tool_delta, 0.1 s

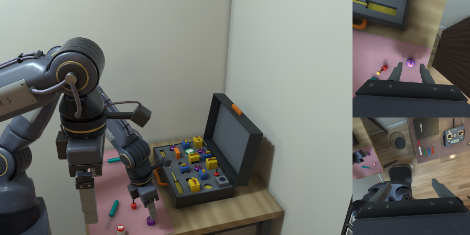R -139 414 505, 0 100 0, 12 0 -99, 110. L -78 807 899, 16 98 7, 42 -1 -91, 46. Base. Camera 1669, 0 47 88, 100 0 0

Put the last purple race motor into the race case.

R500500500 L500500506501500500500 B500500500
